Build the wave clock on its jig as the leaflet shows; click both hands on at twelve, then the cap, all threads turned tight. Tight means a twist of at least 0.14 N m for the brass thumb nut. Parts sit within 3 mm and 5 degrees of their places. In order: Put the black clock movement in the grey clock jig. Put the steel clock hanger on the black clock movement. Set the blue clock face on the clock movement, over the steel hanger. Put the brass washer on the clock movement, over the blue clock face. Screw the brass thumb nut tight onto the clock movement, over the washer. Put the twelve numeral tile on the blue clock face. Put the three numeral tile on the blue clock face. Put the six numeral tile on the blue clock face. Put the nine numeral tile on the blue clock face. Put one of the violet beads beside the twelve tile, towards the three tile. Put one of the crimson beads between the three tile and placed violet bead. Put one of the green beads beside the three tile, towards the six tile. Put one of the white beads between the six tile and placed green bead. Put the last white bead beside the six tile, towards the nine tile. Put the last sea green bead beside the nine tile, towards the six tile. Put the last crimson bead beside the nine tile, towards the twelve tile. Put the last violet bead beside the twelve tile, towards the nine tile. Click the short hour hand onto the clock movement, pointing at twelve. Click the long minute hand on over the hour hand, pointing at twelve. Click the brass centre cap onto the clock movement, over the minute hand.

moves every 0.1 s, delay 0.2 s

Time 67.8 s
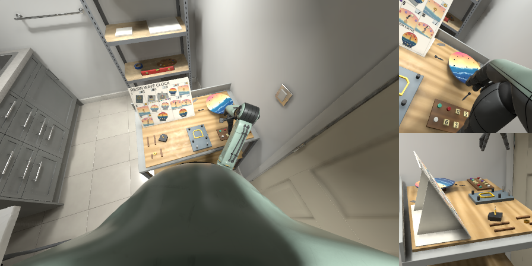C558 R543663367500600500496500600115t519487648i527625649m505626650r484626645e518659277

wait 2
Ri501500500m501500500r500488501
Ri502500500m502500500r500451492
Ri503500500m502500500r502429465
Rm502500500r503438437
Rr503470443
hold
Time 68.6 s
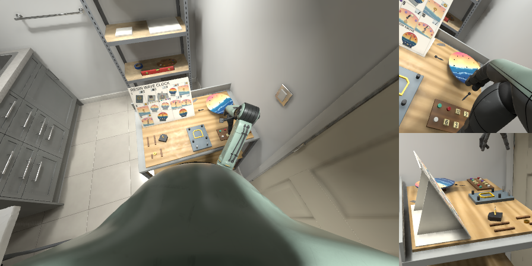C558 R543663367500600500496500600115t519487648i529625649m507626650r483578637e518659277

Rr500500491
Ri500499500r500500498
R493502500500498500500t500504501i500494501m500496500
R483506501500494500500t500507501i500491501m500493500
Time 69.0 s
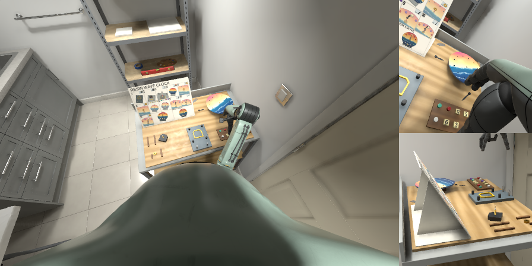C558 R543663367500600500496500600115t519487647i530625649m508626650r486548580e518659277

R471510502500490500500t500510501i500489500m500490500
R460514503500486500500t500510500i500489500m500489500
R454516503500484500500t500511500i500489500m500489500
R452517502500483500500t500511500i501490500m500489500
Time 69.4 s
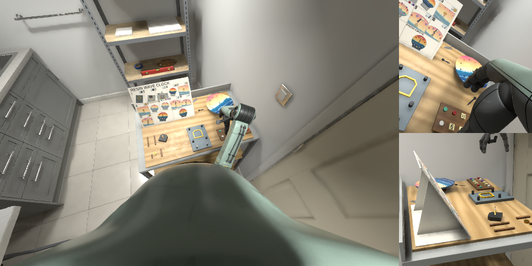C558 R535665367500600500488500599104t520494649i530615650m508619650r486548580e515660276

R451518503500483500500t500511500i501496500m500489500
R450518503500483501500t500505500i500496500m500495500
R450517503500483501500t500504500i500496500m500495500
R451517503501483501500t500501500i500499500m500499500
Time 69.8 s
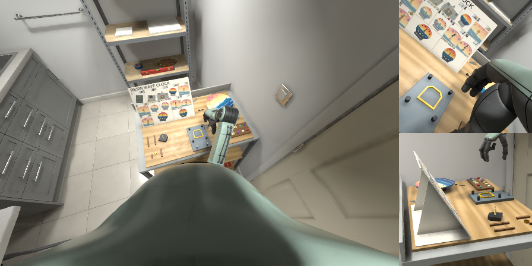C558 R514673368501600499463501593078t520507649i531603650m508605650r486548580e509662273

R451518503501482501500t500509500i500496500m500495500r500501498
R451518503500482501500t500501500i500499500m500499500r500501500
R450517503500483501500t500503500i500498500m500498500
R450517503500483501500t500498500i500501500m501500500r500500501
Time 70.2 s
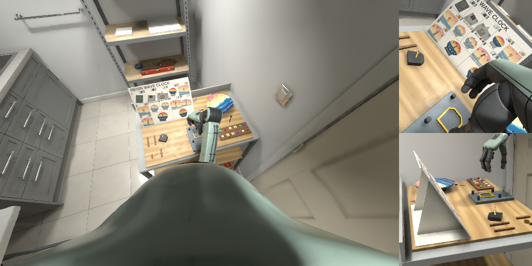C558 R492681370501600500439501579070t520512649i531601650m508601650r486548580e504662273

R451517504500483501500
R451517503501483501500
R450517503501483501500
R450517503500483501500
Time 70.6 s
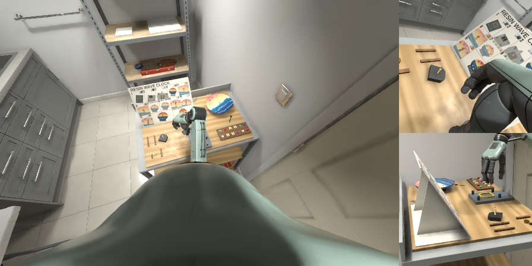C558 R470689371501600499420501560067t520513649i531600650m508599650r486549580e499661277

R452517504500483501500
R456516504501484501500
R463512503501487501500
R472509502500490501500
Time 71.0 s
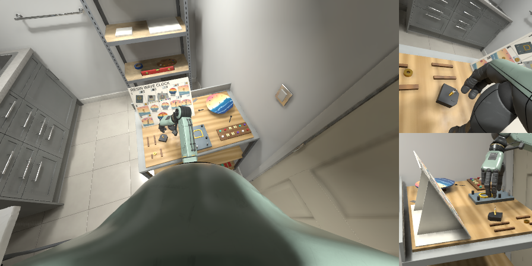C558 R448697372501600499407501537067t520513649i531600650m509599650r486549580e493658284

R483505502500494501500
R494501501m499500500
hold
R501500500
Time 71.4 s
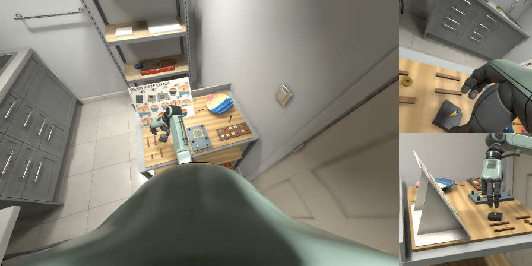C558 R435701373500600499402501522067t520513649i531600650m509599650r486549580e488655289

hold
R500507500
R499518501
R499523501
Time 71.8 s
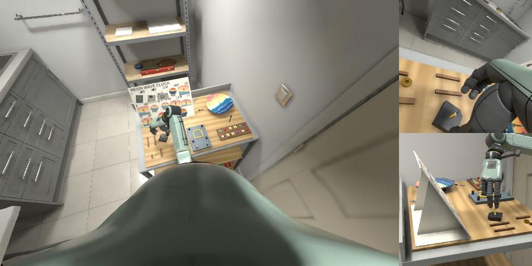C558 R435701373500600500402500522067t520513649i531600650m508599650r486549580e488655289

R500521501501501500500
R500518500
R500516499
R500511500
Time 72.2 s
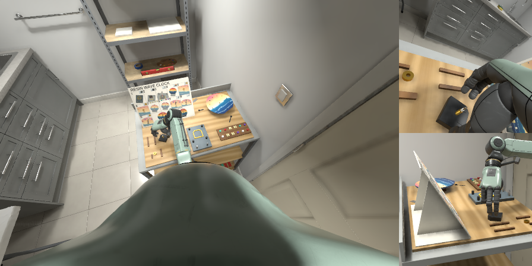C558 R434710374500600500403500522068t520513649i531600650m508599650r486549580e488655289

R500505500
hold
hold
hold
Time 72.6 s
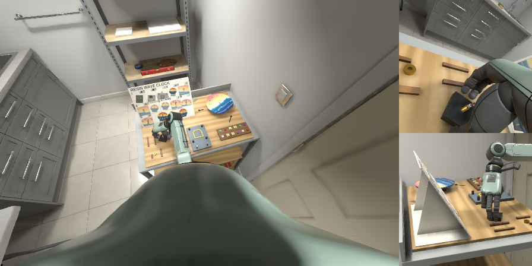C558 R434715374500600500403500523068t520513649i531600650m508599650r486549580e488655289

Rt500504500i500496500m500496500
Rt500505500i500495500m500495500
Rm500495500
Rt500504500i500495500m500495500
Rt500504500i500495500m500495500
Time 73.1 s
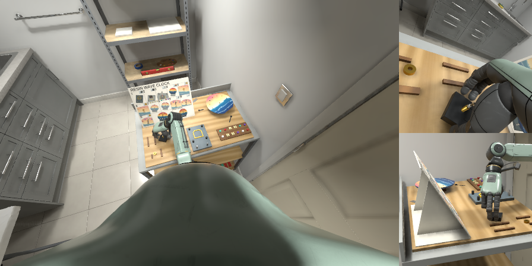C558 R434715374500600500403500523060t520516649i531596650m508596650r486549580e488655288

Ri500495500m500495500
Rt500499500i500495500m501500500
Rt500501500i500499500m500499500
Rt500509499i500497499m500496499r500500498
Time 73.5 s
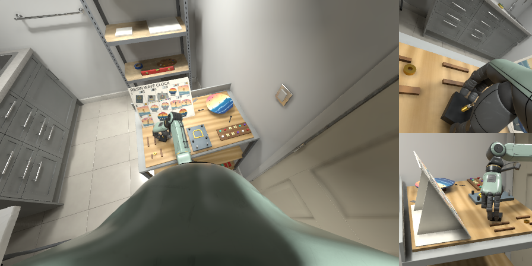C558 R434715374500600500403500523053t520519649i531591650m508591650r486549580e488655288

Rt501518498i499494499m500492498r500500496
Rt501521496i499491498m500491497
Rt501519497r500500496
Rt501520496i499489498m500489497r500500497
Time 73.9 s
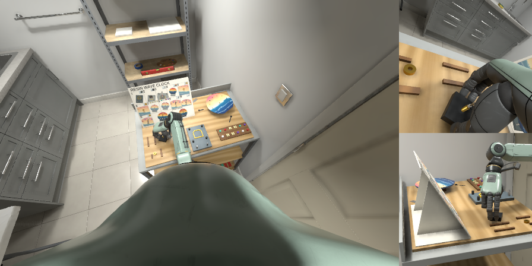C558 R434715374500600500403500523051t520520649i531591650m508591650r486549577e488655288

Rr500500497
Rr500501497
Rr500501497
hold
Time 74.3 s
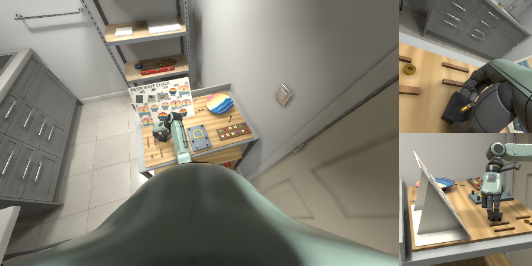C558 R434715374500600500403500523050t520521649i531590650m509590650r486549573e488655288

R500495500i499490499r500501497
R500489500
R500484500
R500481500r500501498
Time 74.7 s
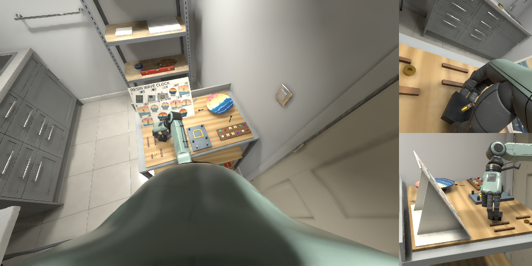C558 R434714373500600500403500522050t520521649i531590650m509590650r486550570e488655288

R505483501500498500500
R512489501499497500500
R523495503499495500500
R536499505500492500500
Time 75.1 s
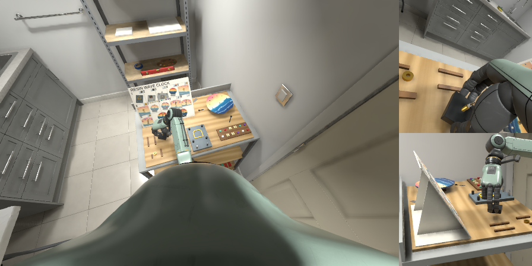C558 R436706374500600501402500521050t520521649i531590650m509590650r486552567e488655289

R545500506500489500500
R548499506500488500500
R549499506500488499500
R550500506499489499500
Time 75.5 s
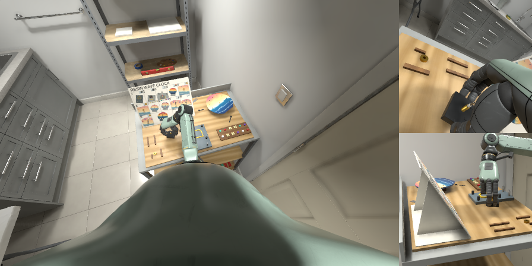C558 R453706376499600501400499507050t520521649i531590650m509590650r486552567e493654292

R550500507499489499500
R550500507500488499500
R549500506500488499500
R547500506499489499500
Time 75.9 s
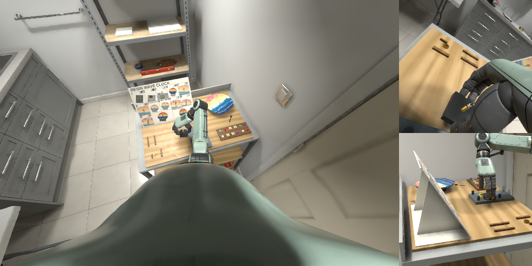C558 R475706378499600501401499489050t520521649i531590650m509590650r486552567e501650299

R541500505499490499500
R532499504500492499500
R519499503500496499500
hold
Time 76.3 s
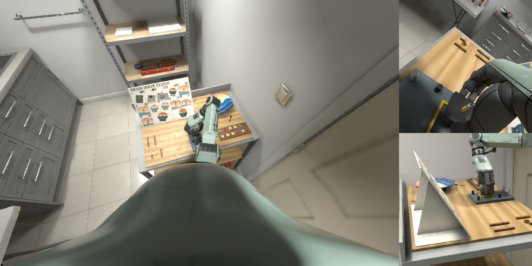C558 R494706380499600500404499473050t520521649i531590650m509590650r486552567e509643308

hold
hold
R500500500
R500502500t502520497
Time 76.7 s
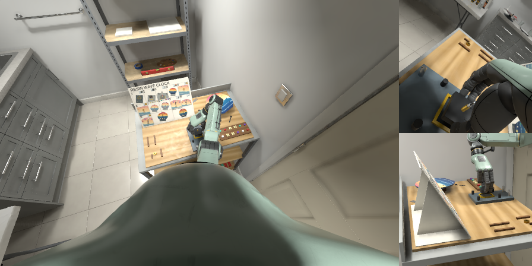C558 R497705381500600500404500471050t520521649i531590650m509590650r486552567e511641310

R500508499
R499512499
R499512499
R500509500
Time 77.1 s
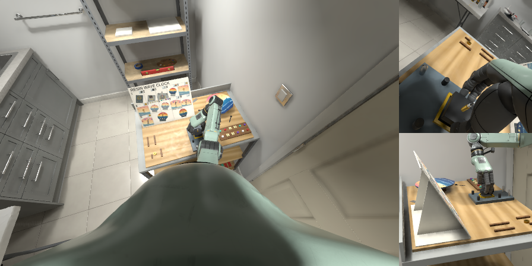C558 R497707381500600500404500472050t520520649i531590650m509590650r486552567e511641310

R500505500
hold
hold
Rt501514498i499493499m499493499
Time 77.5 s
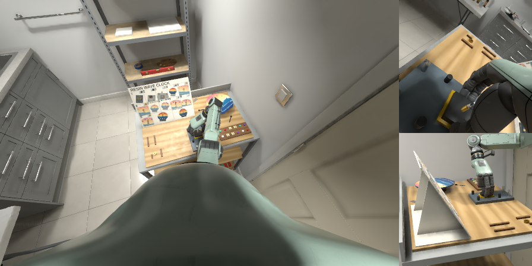C558 R497711381500600500404500472050t520520649i531590650m509590649r486552567e511640311

Rt500504500i500498500m500498500
Rt500499500i500501500m500501500
hold
Ri500501500m500501500
Rt500499500i500501500m500501500
Rt500497500i500504500m500504500
Rt500494500i500507500m500509500r500498504
Rt500492500i500509500m500511500r500497507
Rt500495500i500507500m500507500r500497508
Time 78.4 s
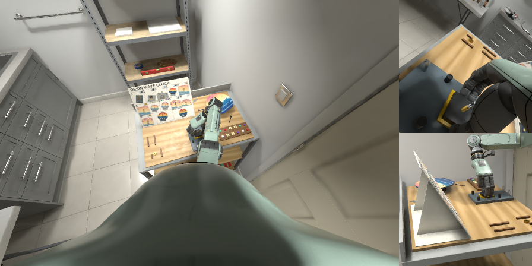C558 R497711381500600500404500472058t520516649i531593650m508593649r486552567e511640311

Rr500499507
Rr500500505
Rr500500504
hold
